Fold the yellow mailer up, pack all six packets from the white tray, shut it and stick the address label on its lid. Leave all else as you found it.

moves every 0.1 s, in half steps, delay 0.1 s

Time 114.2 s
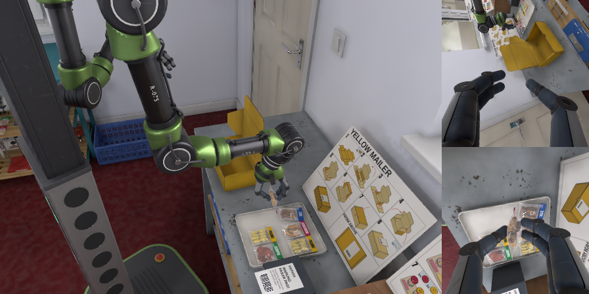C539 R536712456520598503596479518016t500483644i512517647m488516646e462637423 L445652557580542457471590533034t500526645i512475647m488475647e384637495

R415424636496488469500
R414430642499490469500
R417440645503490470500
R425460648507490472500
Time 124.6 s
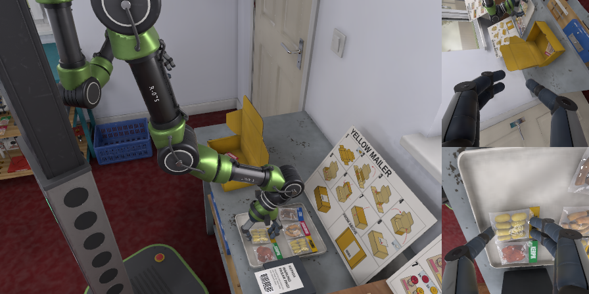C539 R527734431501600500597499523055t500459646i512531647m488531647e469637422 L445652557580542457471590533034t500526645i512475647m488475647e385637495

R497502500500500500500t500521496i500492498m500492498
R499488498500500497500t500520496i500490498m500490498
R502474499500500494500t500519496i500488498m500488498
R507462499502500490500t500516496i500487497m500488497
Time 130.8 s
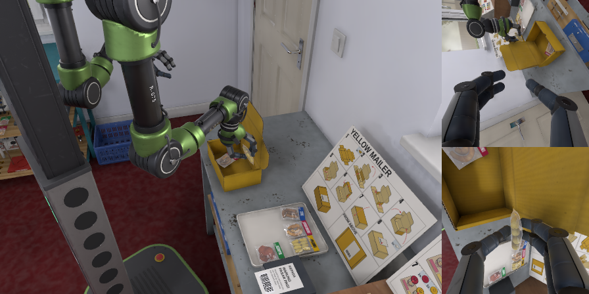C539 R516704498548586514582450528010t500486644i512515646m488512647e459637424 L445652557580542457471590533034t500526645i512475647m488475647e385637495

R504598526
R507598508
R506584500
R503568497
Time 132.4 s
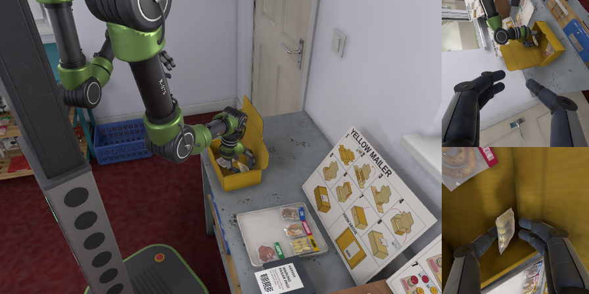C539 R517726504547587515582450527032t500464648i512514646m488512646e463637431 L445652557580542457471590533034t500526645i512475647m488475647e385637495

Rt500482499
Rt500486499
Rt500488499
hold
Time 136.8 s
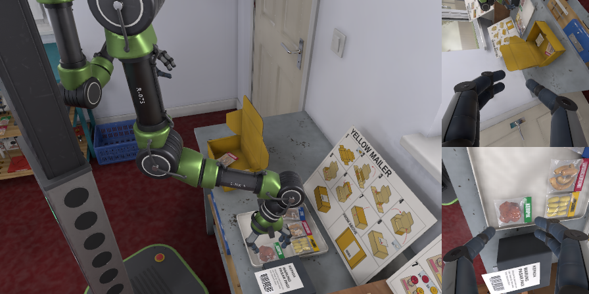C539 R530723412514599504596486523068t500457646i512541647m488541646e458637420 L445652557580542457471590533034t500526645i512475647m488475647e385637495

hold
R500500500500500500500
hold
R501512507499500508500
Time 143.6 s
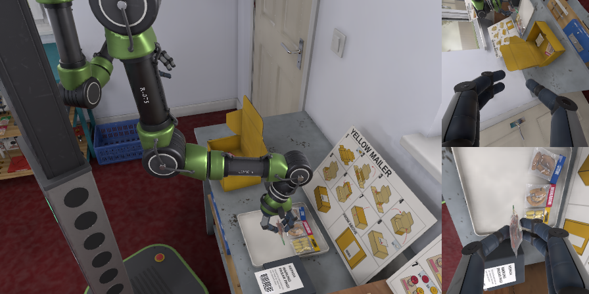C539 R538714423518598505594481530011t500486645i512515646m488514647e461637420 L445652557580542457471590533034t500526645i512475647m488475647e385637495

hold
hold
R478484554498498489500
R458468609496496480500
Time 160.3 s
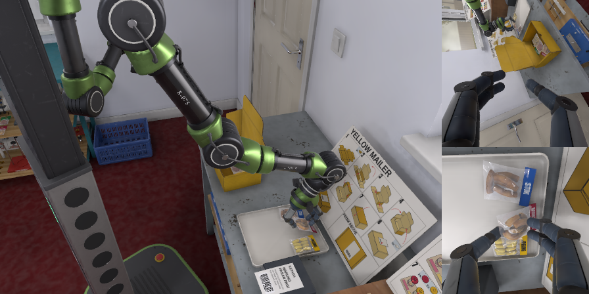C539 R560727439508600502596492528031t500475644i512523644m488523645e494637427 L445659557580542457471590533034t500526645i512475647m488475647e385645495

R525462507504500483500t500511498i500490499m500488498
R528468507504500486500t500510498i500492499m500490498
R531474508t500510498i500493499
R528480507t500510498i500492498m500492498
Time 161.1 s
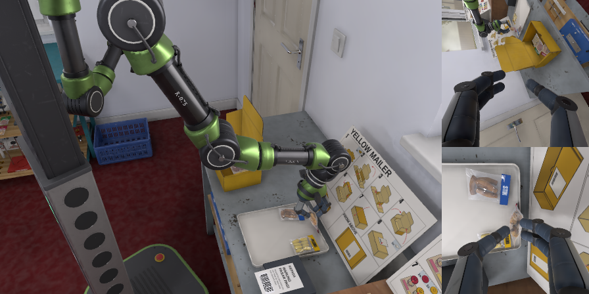C539 R567720441516599505595483528016t500483644i512516645m488516645e494637427 L445659557580542457471590533034t500526645i512475647m488475647e385645495

Rt500498501i500501500m500501500
Rt500497501i500502500m500502500
R503498500502502499500t500499500i500501500m500501500
R517494504500510497500t500501500i500499500m500500501
R526492509502514496500t500501499i500501500
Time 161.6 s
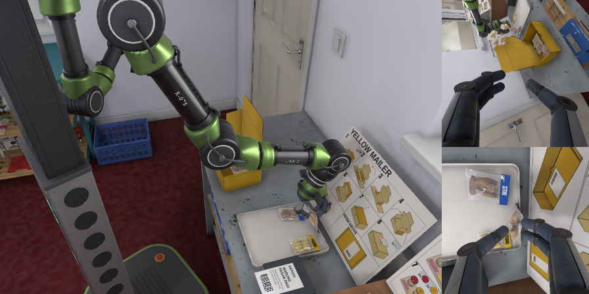C539 R568720441517598505595482526020t500480645i512517645m488518646e494637427 L445659557580542457471590533034t500526645i512475647m488475647e385645495

R522504507t500499500i500502500m500502500
R511518504500508497500t500496500i500504500m500504500
R503532500t500495501i500505501m500505500
R499534498m500505501
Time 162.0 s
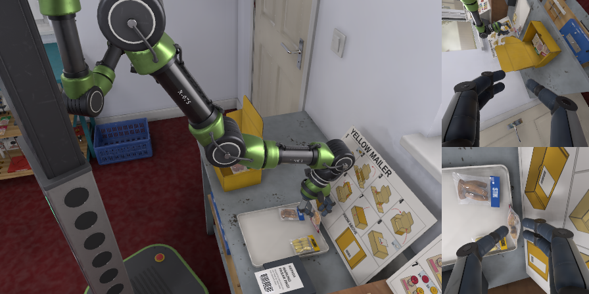C539 R571722442518598504596481521025t500478645i512520645m488520646e497636428 L445659557580542457471590533034t500526645i512475647m488475647e385645495

Rt500497501i500503501
hold
Rm500501500
R497500500i500501500
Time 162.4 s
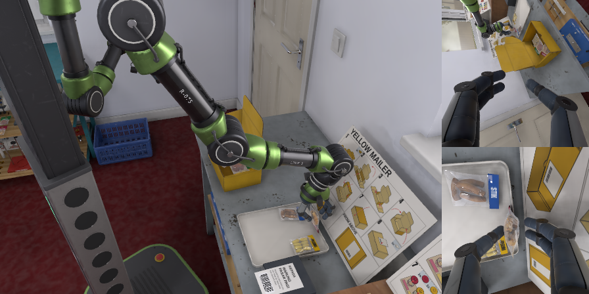C539 R571725442519598504596481521030t500475645i512523646m488523647e499635428 L445659557580542457471590533034t500526645i512475647m488475647e385645495

hold
hold
R494500500t500505500i500495500m500495500
R490500498i500495500
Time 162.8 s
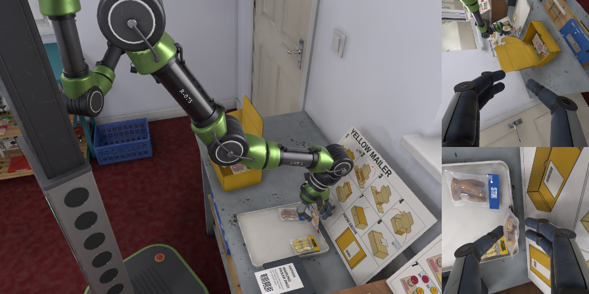C539 R571725442519598504596481521030t500476645i512523646m488523647e499635428 L445659557580542457471590533034t500526645i512475647m488475647e385645495

R487502498t500505500m500495500
R487500498t500505500i500495500m500495500
Rt500505500i500495500m500495500
R493496498t500502500m500498500
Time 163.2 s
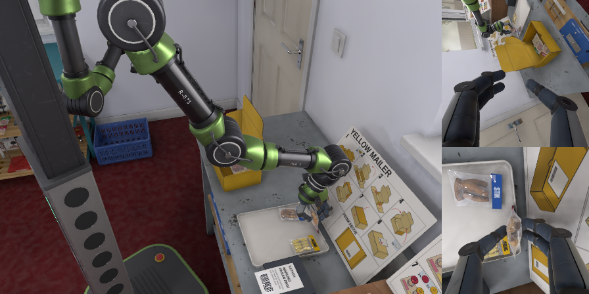C539 R570726442519598504596481521019t500481646i512518647m488518647e497636428 L445659557580542457471590533034t500526645i512475647m488475647e385645495

R490482501t500503499i500498499m500497499
R487464506t500509496i500494497m500493497
R480438520t500515493i500490496m500488495
R477424531502500499500t500516493i500488496m500487495
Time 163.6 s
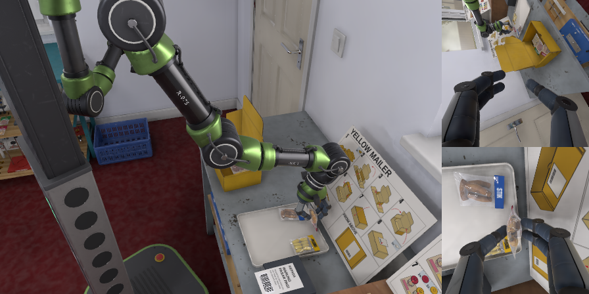C539 R568721443519598504596481521017t500483645i512517646m488517647e494637428 L445659557580542457471590533034t500526645i512475647m488475647e385645495

R478438530i500488496
R485462519
R492484507
hold
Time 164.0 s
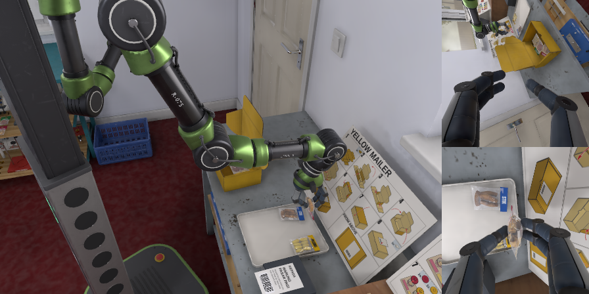C539 R565714447519598504596480521016t500484644i512517646m488517647e489639428 L445659557580542457471590533034t500526645i512475647m488475647e385645495

hold
hold
R454480514501498486500
R408460528502496472500
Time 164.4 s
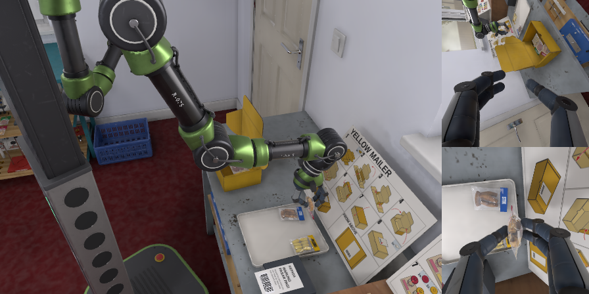C539 R565713447520598504596479521016t500484644i512517646m488517647e488640428 L445659557580542457471590533034t500526645i512475647m488475647e385645495

R360442544504494465500
R337430551504494465500
R334430569505494472500
R345438594506494479500
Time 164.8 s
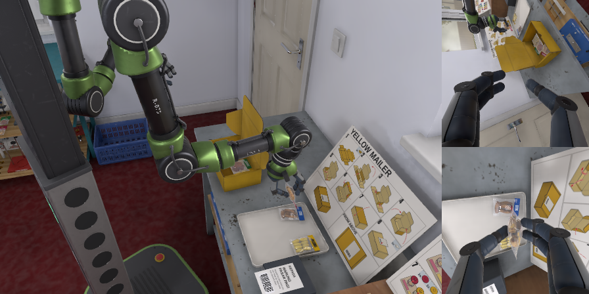C539 R543704454537593507590462523016t500484644i512517646m488517647e459645421 L445659557580542457471590533034t500526645i512475647m488475647e385645495

R366450620504494486500
R386464643505494493500
R402476658502494499500
R417486669500492503500
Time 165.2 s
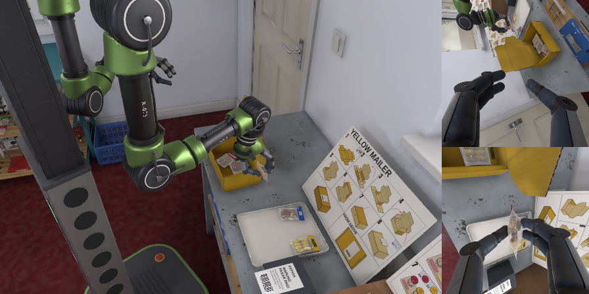C539 R524697474543590509586456525016t500484644i512517646m488517647e452645416 L445659557580542457471590533034t500526645i512475647m488475647e385645495

R427494674501492502500
R435500677504492499500
R440506680507494499500
R445508682509496498500
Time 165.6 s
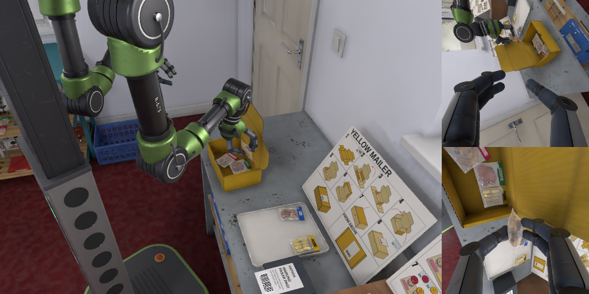C539 R514697501543590511585456528016t500484644i512517646m488517647e460645426 L445659557580542457471590533034t500526645i512475647m488475647e385645495

R452528678
R461556668
R473578630
R484584581
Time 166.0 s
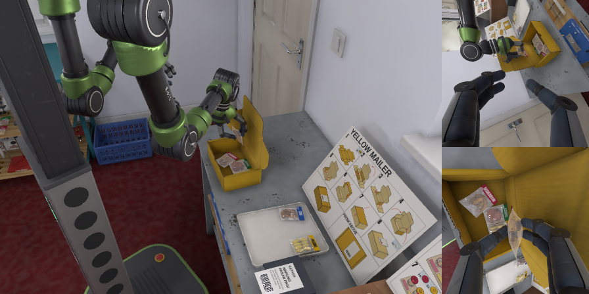C539 R508704527544589513585454528016t500484644i512517646m488517647e466642444 L445659557580542457471590533034t500526645i512475647m488475647e385645495

R492584536
R495582510t500513495i500487495m500487495
R496576498
R497566497
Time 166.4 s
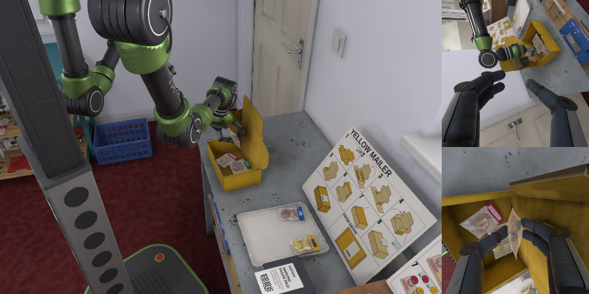C539 R507717531544589513585455527016t500484645i512517646m488517647e468640450 L445659557580542457471590533034t500526645i512475647m488475647e385645495

R499548498
hold
R499512498
hold
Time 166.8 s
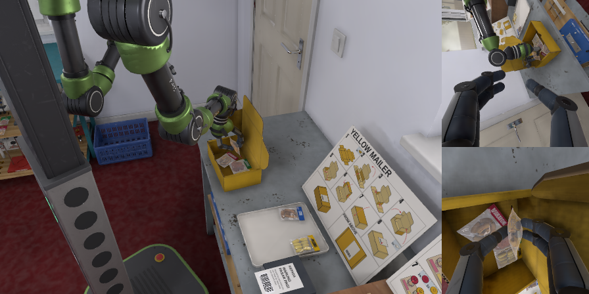C539 R506723532543589514585455527016t500483645i512517646m488517646e468639451 L445659558580542457471590533034t500526645i512475647m488475647e385645495

hold
hold
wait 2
Rt500492500i500499500m500499500
Rt500485503i500499500m500499500
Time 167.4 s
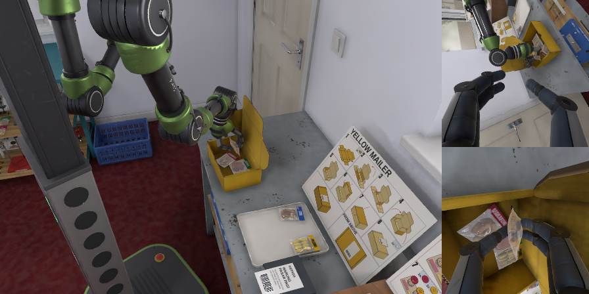C539 R506723532543589514585455527016t500483645i512517646m488517647e468639451 L445659557580542457471590533034t500526645i512475647m488475647e385645495

Rt500483503i500501500m500500501
Rt500483502i500501500m500501500
Rt500483501
Rt500483500
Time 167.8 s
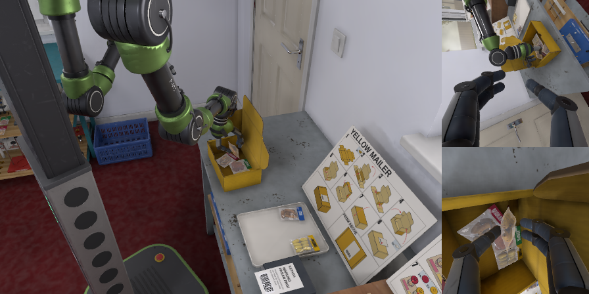C539 R506723532543589514585455527035t500465647i512517646m488517647e468639451 L445659557580542457471590533034t500526645i512475647m488475647e385645495

Rt500486500
Rt500489500
Rt500492500
Rt500494501
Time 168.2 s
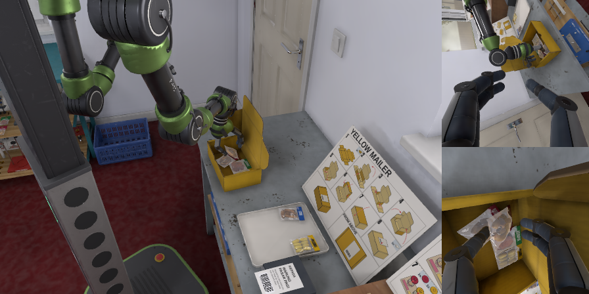C539 R506723532543589514585455527052t500448648i512517646m488517647e468639451 L445659557580542457471590533034t500526645i512475647m488475647e385645495

Rt500494500
Rt500494500
Rt500493500
Rt500494500
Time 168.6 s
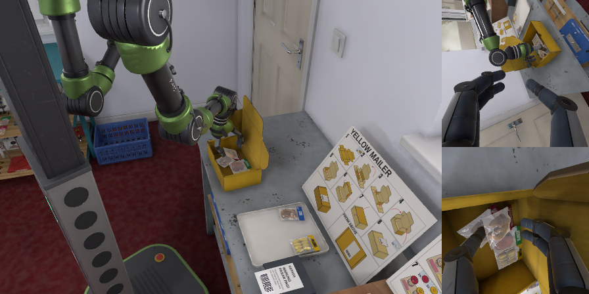C539 R506723532543589514585455527059t500441648i512517646m488517647e468639451 L445659557580542457471590533034t500526645i512475647m488475647e385645495

R500500497t500494500
Rt500492498
Rt500489497
Rt500487496
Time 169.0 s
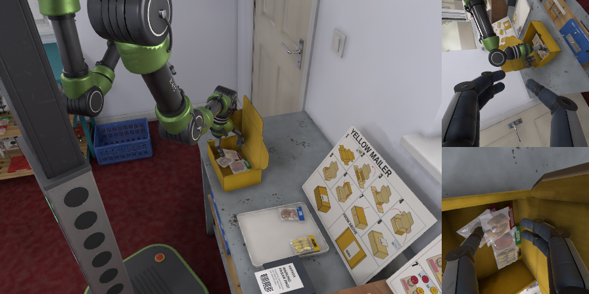C539 R507723532543589514585455527063t500436648i512517646m488517647e468639452 L445659557580542457471590533034t500526645i512475647m488475647e385645495

Rt500488496
Rt500488496
R496506495500500500500t500490496
R496504495498500501500t500494498
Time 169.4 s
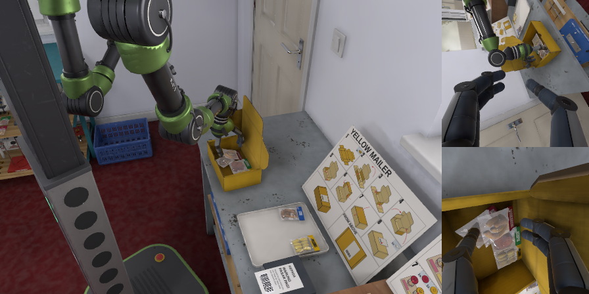C539 R507723532543589514585455528075t500424645i512517646m488517647e468639452 L445659557580542457471590533034t500526645i512475647m488475647e385645495

R495500497498500504500t500499500
R495498497498500507500t500502502
R495482497t500503502
R497456497t500503501
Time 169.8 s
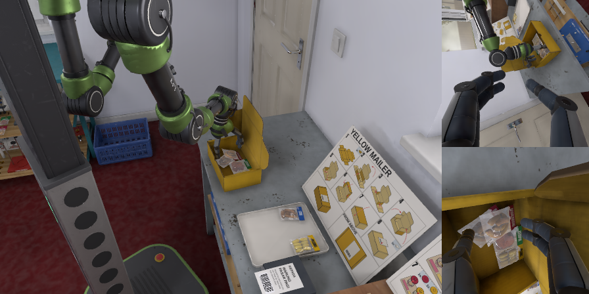C539 R506723531541590513586457528078t500422644i512517646m488517647e469639452 L445659557580542457471590533034t500526645i512475647m488475647e385645495

R495422497500500503500t500502501
R490396495
R489404494
R492434494
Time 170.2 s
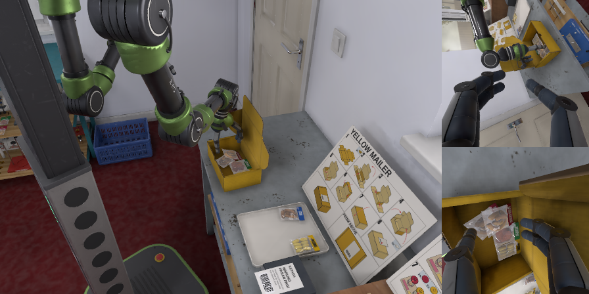C539 R505712531539591513587459528075t500424646i512517646m488517647e467640449 L445659557580542457471590533034t500526645i512475647m488475647e385645495

hold
R497488497
hold
hold
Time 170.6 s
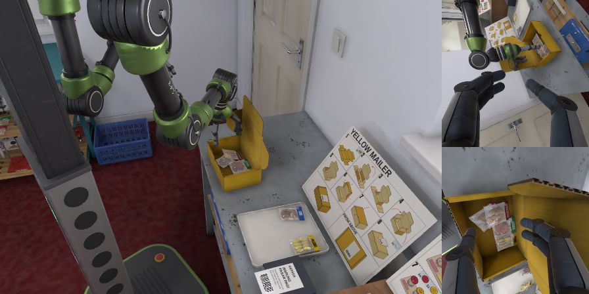C539 R504706531539591512587459528075t500424646i512517646m488517647e467640448 L445659557580542457471590533034t500526645i512475647m488475647e385645495

R499498490t500501500i500504501m500504501
R496496450497504503500t500510500i500526500m500525500
R496494402495508504500t500512500m500525500
R505498360495512507500t500511499
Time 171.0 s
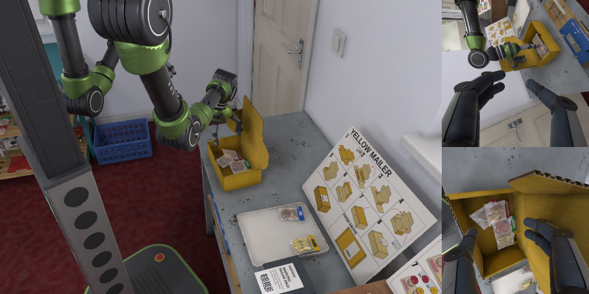C539 R504706526538592511588460527084t500432646i512534647m488534647e466642444 L445659558580542457471590533034t500526645i512475647m488475647e385645495

R517504338494514508500t500510499
R528508332492514509500t500511500i500503500
R532512331492514509500t500512500
R536514332494514511500t500512500
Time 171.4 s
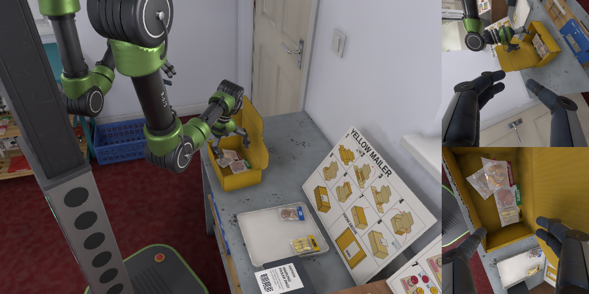C539 R508707501534594506591465522080t500445646i512543646m488542647e461645427 L445659557580542457471590533034t500526645i512475647m488475647e385645495

R540516334495514512500t500511500
R553520339495516512500t500502500i500497500m500497500
R565526347496516511500t500502500i500499500m500500499
R587532362499516511500t500503500i500497500m500497500
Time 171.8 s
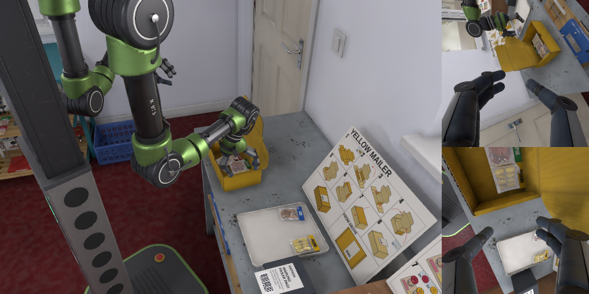C539 R515710476528596501595472516071t500453646i512541647m488541647e454645418 L445659557580542457471590533034t500526645i512475647m488475647e385645495

R607540379499516511500t500510500i500494500m500494500
R628544403501516513500t500501500i500501500m500500501
R644548424500516516500t500500499m500503500
R655550440502516517500t500497500
